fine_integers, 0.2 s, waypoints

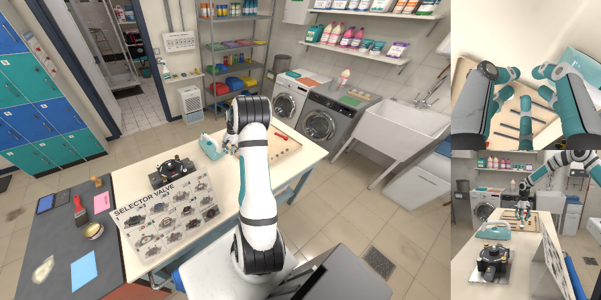R 583 -281 155, 1 1 -100, 92 -40 0, 38, tips 0 -27 146, 26 -8 147, 16 22 146, -16 22 147, -26 -9 146. Base. Head -33 44. Camera 11 140 856, 59 -39 -70, -55 -83 0
58303,-28065,15521,-26215,-17187,-168,3790,0,-2663,14645,2596,-805,14687,1636,2197,14632,-1580,2169,14667,-2602,-851,14638,0,0,0,-5842,7765

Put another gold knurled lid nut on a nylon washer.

57219,-31152,15224,-24688,-19288,-150,3802,0,-2658,14649,2587,-793,14691,1567,2224,14550,-1571,2141,14659,-2616,-847,14635,-9,-19,-1,-5839,7765
